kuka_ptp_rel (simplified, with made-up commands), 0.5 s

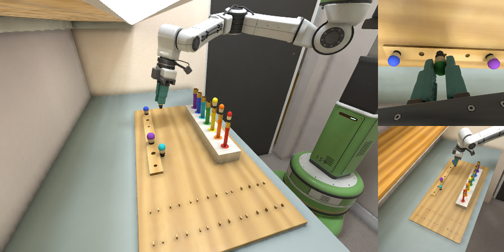R joints 50 99 -102 93 91 -64 29, 962 -100 1042, 25 6 -97, -26 97 0, 18. Torso joints 464. Camera 1030 531 1293, -24 -83 -51, -96 28 1

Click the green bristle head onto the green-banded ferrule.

PTP_REL {A1 6.95, A2 7.40, A3 4.03, A4 24.40, A5 -1.13, A6 -0.32, A7 18.20}
GRIP(0.0)
SET_torso({t1 2.7})
